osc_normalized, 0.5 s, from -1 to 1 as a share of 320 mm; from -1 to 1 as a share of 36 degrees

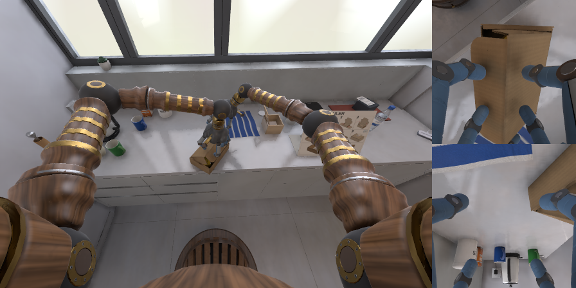R 856 -4 147, 4 58 -82, -66 63 41, 141, tips 0 -80 179, 80 0 179, 0 80 179, -80 0 179. L 618 14 165, 7 13 -99, -25 96 11, 80, tips 0 49 179, 50 0 179, 0 -50 179, -50 0 179. Base. Head 0 52. Camera 115 -1 827, 62 0 -79, 0 -100 0

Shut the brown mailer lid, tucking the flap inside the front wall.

[0.053, -0.006, -0.080, -0.297, -0.047, 0.029, -0.45, 0.000, 0.000, 0.000, 0.000, 0.000, 0.000, 0.000, 0.000, 0.000, 0.000, 0.000, 0.000, 0.000, -0.001, 0.000, 0.000, 0.000, 0.000, 0.17, 0.000, 0.000, 0.000, 0.000, 0.000, 0.000, 0.002, 0.003, -0.001, 0.000, 0.000, 0.000, 0.000, 0.000, 0.000, 0.000, 0.000]
